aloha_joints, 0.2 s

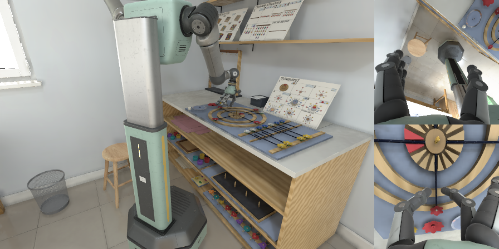R joints 33 0 -20 58 72 -105 149, 576 -197 875, -11 4 -99, -90 41 11, 18, tips 0 -20 145, 23 102 129, 0 17 146, -23 102 129. L joints 162 52 -139 121 -84 39 -127, 411 331 1315, 0 0 -100, 0 -100 0, 126, tips 0 76 145, 23 -74 147, 0 -74 147, -23 -74 147. Torso joints 888. Base. Camera -792 -691 1308, 78 50 -38, 53 -85 -2
[2.820, 0.907, -2.422, 2.114, -1.462, 0.683, -2.212, 1.00, 0.000, 0.076, 0.145, 0.023, -0.074, 0.147, 0.000, -0.074, 0.147, -0.023, -0.074, 0.147, 0.575, -0.008, -0.348, 1.014, 1.250, -1.832, 2.608, 0.15, 0.000, -0.020, 0.145, 0.023, 0.102, 0.129, 0.000, 0.017, 0.146, -0.023, 0.102, 0.129, 0.888, 0.000, 0.000, 0.000]

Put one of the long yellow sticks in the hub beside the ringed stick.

[2.820, 0.907, -2.422, 2.115, -1.462, 0.683, -2.212, 1.00, 0.000, 0.076, 0.145, 0.023, -0.074, 0.147, 0.000, -0.074, 0.147, -0.023, -0.074, 0.147, 0.537, 0.096, -0.414, 1.131, 1.197, -1.943, 2.494, 0.14, 0.000, -0.019, 0.145, 0.023, 0.102, 0.130, 0.000, 0.017, 0.146, -0.023, 0.103, 0.130, 0.888, 0.000, 0.000, 0.000]
